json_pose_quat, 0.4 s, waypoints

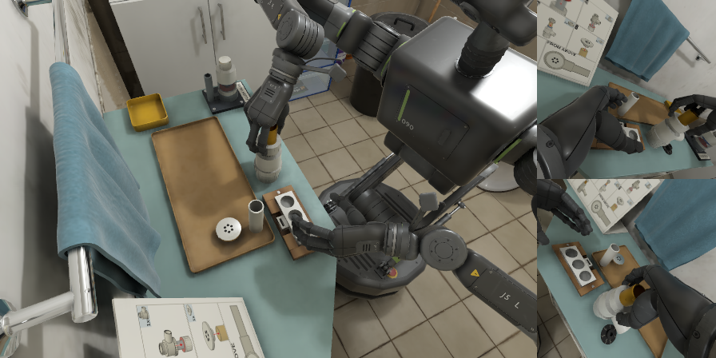R 440 -178 893, -1 1 -100, 95 30 0, 52, tips 10 13 124, 25 80 125, 6 80 125, -10 43 56, -22 42 51. L 456 12 874, 0 -94 -34, -100 0 -1, 86, tips 15 4 124, 21 -97 126, 4 -97 125, -12 -97 122, -27 -97 106. Base. Camera 714 182 1392, -35 -45 -82, -82 57 4
{"right": {"position": [0.440, -0.178, 0.893], "rotation": [0.007, -0.591, -0.807, -0.004], "gripper": 0.052, "thumb": [0.010, 0.013, 0.124], "index": [0.025, 0.080, 0.125], "middle": [0.006, 0.080, 0.125], "ring": [-0.010, 0.043, 0.056], "little": [-0.022, 0.042, 0.051]}, "left": {"position": [0.456, 0.012, 0.874], "rotation": [0.405, 0.577, -0.581, 0.407], "gripper": 0.086, "thumb": [0.015, 0.004, 0.124], "index": [0.021, -0.097, 0.126], "middle": [0.004, -0.097, 0.125], "ring": [-0.012, -0.097, 0.122], "little": [-0.027, -0.097, 0.106]}, "base": [0.000, 0.000, 0.000]}

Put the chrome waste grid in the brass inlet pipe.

{"right": {"position": [0.451, -0.173, 0.970], "rotation": [0.007, -0.584, -0.812, -0.005], "gripper": 0.068, "thumb": [0.015, 0.006, 0.124], "index": [0.024, 0.088, 0.125], "middle": [0.006, 0.088, 0.125], "ring": [-0.010, 0.041, 0.064], "little": [-0.022, 0.040, 0.058]}, "left": {"position": [0.456, 0.013, 0.874], "thumb": [0.015, 0.004, 0.125], "middle": [0.004, -0.098, 0.126], "ring": [-0.013, -0.098, 0.122]}}
